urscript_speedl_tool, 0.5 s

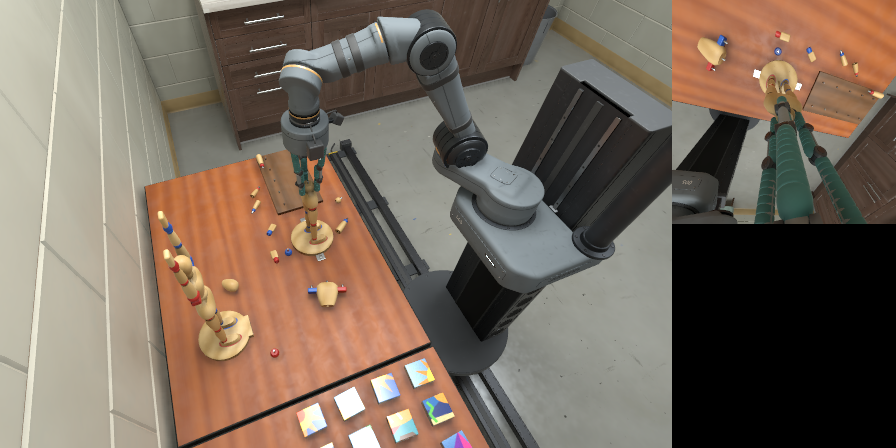R -67 691 650, -2 100 -1, -99 -2 13, 29. Base. Camera 920, 0 79 61, 100 0 0

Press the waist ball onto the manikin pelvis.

speedl(in_tool([0.000, 0.000, -0.013, -0.01, 0.00, 0.00]), a=5)
rq_move(254)
set_base([0.000, 0.000, 0.000])
